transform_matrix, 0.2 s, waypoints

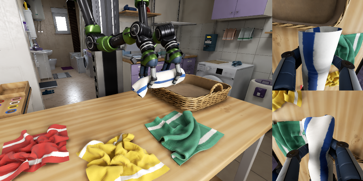R 612 -70 1056, 0 0 -100, -100 0 0, 5, tips 0 -11 146, 12 11 147, -12 12 147. L 612 71 1057, 0 0 -100, 100 0 0, 29, tips 0 23 146, 12 -22 147, -12 -23 147. Base. Camera 1110 -428 1263, -80 47 -36, 51 86 0
right matrix: -0.005 -1.000 -0.002 0.612 -1.000 0.005 -0.004 -0.070 0.004 0.002 -1.000 1.056; gripper: 0.005; thumb: 0.000 -0.011 0.146; index: 0.012 0.011 0.147; middle: -0.012 0.012 0.147
left matrix: 0.000 1.000 0.004 0.612 1.000 0.000 0.000 0.071 0.000 0.004 -1.000 1.057; gripper: 0.029; thumb: 0.000 0.023 0.146; index: 0.012 -0.022 0.147; middle: -0.012 -0.023 0.147
base: 0.000 0.000 0.000

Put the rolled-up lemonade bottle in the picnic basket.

right matrix: -0.005 -1.000 -0.002 0.611 -1.000 0.005 -0.005 -0.069 0.005 0.002 -1.000 1.057; gripper: 0.002; thumb: 0.000 -0.010 0.145; index: 0.012 0.010 0.146; middle: -0.012 0.009 0.147
left matrix: 0.000 1.000 0.004 0.611 1.000 0.000 -0.002 0.072 -0.002 0.004 -1.000 1.058; gripper: 0.025; thumb: 0.000 0.021 0.145; index: 0.012 -0.020 0.146; middle: -0.012 -0.021 0.146
base: 0.000 0.007 0.000
